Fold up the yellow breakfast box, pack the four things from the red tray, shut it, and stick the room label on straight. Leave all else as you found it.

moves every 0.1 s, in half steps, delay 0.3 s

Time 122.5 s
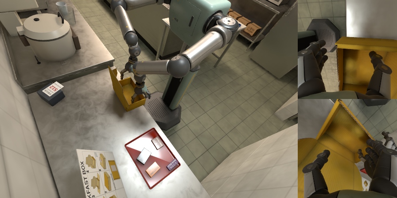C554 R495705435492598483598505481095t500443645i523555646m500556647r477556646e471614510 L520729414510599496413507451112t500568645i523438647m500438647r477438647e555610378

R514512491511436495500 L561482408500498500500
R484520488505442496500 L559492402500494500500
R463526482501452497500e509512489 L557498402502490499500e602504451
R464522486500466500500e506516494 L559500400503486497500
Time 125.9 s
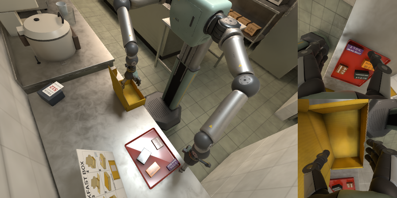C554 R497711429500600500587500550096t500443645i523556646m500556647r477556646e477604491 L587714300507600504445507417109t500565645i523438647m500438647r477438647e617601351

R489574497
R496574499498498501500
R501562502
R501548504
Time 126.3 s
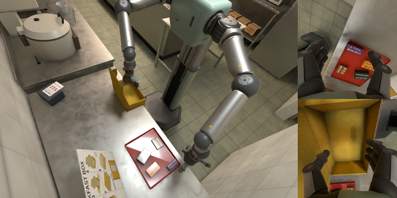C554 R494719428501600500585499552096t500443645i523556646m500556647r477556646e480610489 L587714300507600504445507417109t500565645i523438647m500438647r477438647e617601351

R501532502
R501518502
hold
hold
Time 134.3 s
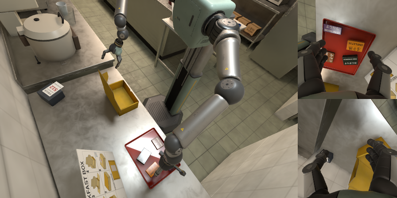C554 R456698472462591484591534475100t500441645i523558647m500558647r477558647e477597551 L550710291508600502430507429109t500565645i523438647m500438647r477438647e589597336

hold
hold
hold
hold
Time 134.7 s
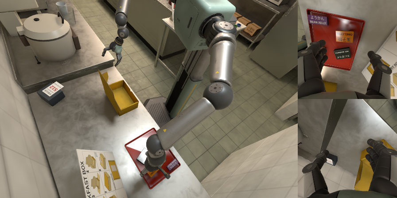C554 R456698477460591486589534469100t500441645i523558647m500558647r477558647e482597555 L536709291508600502425507435109t500565645i523438647m500438647r477438647e580596331

hold
hold
hold
L506504506499500503500t500501500i500501500r500501500
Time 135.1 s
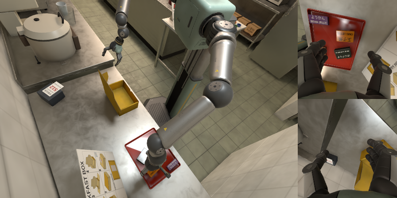C554 R456698477460591486589534469100t500441645i523558647m500558647r477558647e482597554 L537709291508600502425507434109t500565645i523438647m500438647r477438647e579597332

L510516505499500504500t500497500i500504500m500504500r500504500
L518530505498498507500t500496500i500505500r500505500
L523538505497498509500t500495500i500505500m500504500r500505500
L521532506499498509500i500504500m500505500r500504500
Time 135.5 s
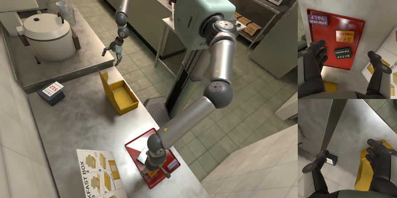C554 R456698477460591486589534469100t500441645i523558647m500558647r477558647e482597554 L537709291507600501425507434109t500565645i523438647m500438647r477438647e580597331

L514520506498498507500t500497499
hold
L501500504501500502500t500497500m500501500
Li500503500m500502500r500503500
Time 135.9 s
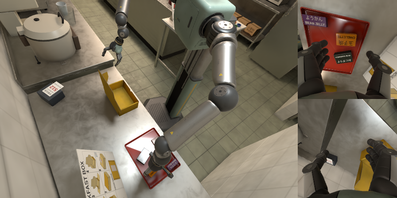C554 R456698477460591486589534469100t500441645i523558647m500558647r477558647e482597554 L541717291502600500425501433100t500561646i523443647m500442647r477443646e586600330

L501498504t500501500i500501500m500501500r500501500
Lt500499500i500501500r500501500
R503498501 Li500499500m500499500r500499500
hold
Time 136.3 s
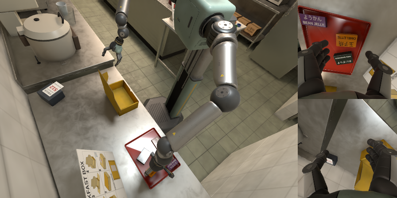C554 R456698477460591486589534469100t500441645i523558647m500558647r477558647e482597554 L541719292500600500426500433096t500558645i523444647m500445647r477445646e587600330

Lt500499500
L501498502
L504512501
L509528501
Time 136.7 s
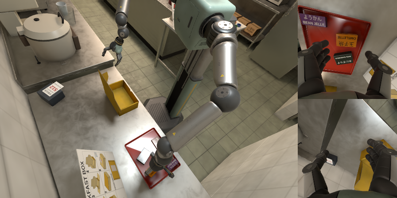C554 R456698477460591486589534469100t500441645i523558647m500558647r477558647e482597554 L541719292500600500426500433094t500557645i523445647m500445647r477445646e588600330

L510548499
L510562499
L508558500
L504548501
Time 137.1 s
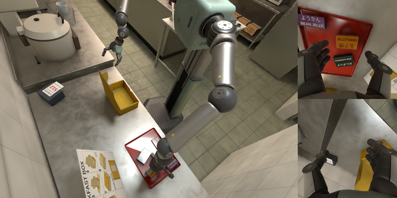C554 R456698477460591486589534469100t500441645i523558647m500558647r477558647e482597554 L542723291500600500426500433094t500557645i523445647m500445647r477445646e586602331

L503532503
L501516504
L503504503
hold
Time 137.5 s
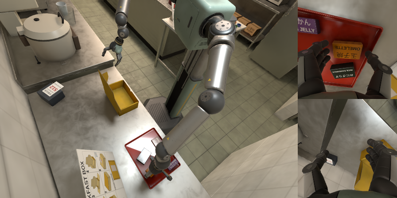C554 R456698477460591486589534469100t500441645i523558647m500558647r477558647e482597554 L543736291500600500426500433094t500557645i523445647m500445647r477445646e581611334

hold
hold
hold
hold
